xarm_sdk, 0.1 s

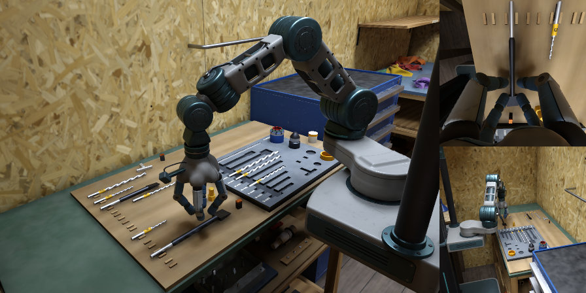R 369 325 73, 0 -1 -100, 70 -72 1, 29, tips 0 -24 157, 24 0 158, 0 24 157, -24 0 157. Base. Camera -178 757 567, 67 -62 -42, -69 -73 -3
arm.set_servo_cartesian([369.3, 325.1, 72.8, 179.5, 0.4, 44.3])
arm.set_gripper_position(155)
arm.move_thumb(0.0, -24.2, 157.1)
arm.move_index(24.4, 0.0, 157.5)
arm.move_middle(0.0, 24.1, 157.1)
arm.move_ring(-24.2, 0.0, 157.3)
base.move(0.0, 0.0, 0.0)

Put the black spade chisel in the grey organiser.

arm.set_servo_cartesian([368.3, 327.5, 66.1, 179.7, 0.1, 44.4])
arm.set_gripper_position(153)
arm.move_thumb(0.0, -23.5, 157.3)
arm.move_index(24.7, 0.0, 157.6)
arm.move_middle(0.0, 24.0, 157.4)
arm.move_ring(-23.9, 0.0, 157.5)
base.move(0.1, 0.0, 0.0)
